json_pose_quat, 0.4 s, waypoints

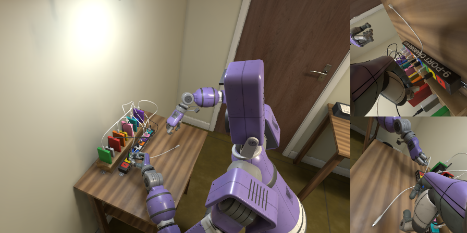R 463 -270 120, 1 3 -100, 35 94 3, 16, tips 17 25 107, 17 69 108, 7 44 74, -10 40 66. L 589 -2 114, 98 -4 -18, 6 99 15, 2, tips 14 -39 123, 20 -56 125, 5 -56 124, -10 -43 56. Base. Camera 179 590 1049, 24 -71 -66, -92 -38 8
{"right": {"position": [0.463, -0.270, 0.120], "rotation": [0.005, 0.177, 0.984, 0.016], "gripper": 0.016, "thumb": [0.017, 0.025, 0.107], "index": [0.017, 0.069, 0.108], "middle": [0.007, 0.044, 0.074], "ring": [-0.010, 0.040, 0.066]}, "left": {"position": [0.589, -0.002, 0.114], "rotation": [0.639, 0.072, 0.765, 0.037], "gripper": 0.002, "thumb": [0.014, -0.039, 0.123], "index": [0.020, -0.056, 0.125], "middle": [0.005, -0.056, 0.124], "ring": [-0.010, -0.043, 0.056]}, "base": [0.000, 0.000, 0.000]}

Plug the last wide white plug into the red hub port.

{"right": {"position": [0.464, -0.270, 0.120], "rotation": [0.004, 0.175, 0.985, 0.016], "gripper": 0.017, "thumb": [0.018, 0.025, 0.107], "middle": [0.006, 0.044, 0.073], "ring": [-0.010, 0.041, 0.065]}, "left": {"position": [0.615, 0.003, 0.090], "rotation": [0.582, -0.021, 0.813, -0.005], "gripper": 0.000, "thumb": [0.018, -0.062, 0.112], "index": [0.020, -0.039, 0.117], "middle": [0.006, -0.048, 0.119], "ring": [-0.010, -0.042, 0.057]}, "base": [0.000, 0.001, 0.000]}
